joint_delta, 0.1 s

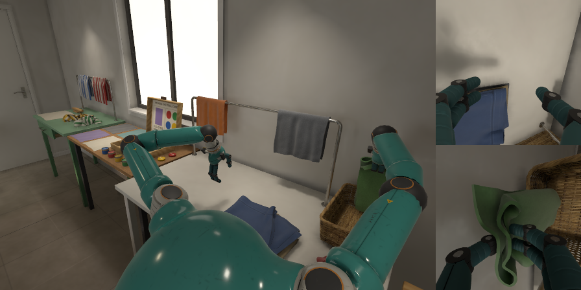R joints 133 46 -89 40 89 -62 -153, 831 -206 262, 68 0 -73, -73 1 -68, 4, tips 0 -13 145, 12 8 144, -12 9 144. L joints 114 108 -66 125 95 -79 -133, 483 343 182, 42 1 -91, 91 0 42, 79, tips 0 49 145, 12 -48 146, -12 -48 146. Torso joints 361. Base. Camera -268 -280 695, 70 61 -36, 66 -75 0

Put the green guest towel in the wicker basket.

R486512499531490509521496t500528482i500480490m500479490 L500500500500500500500501t500501500i500500500m500500500 B500500500
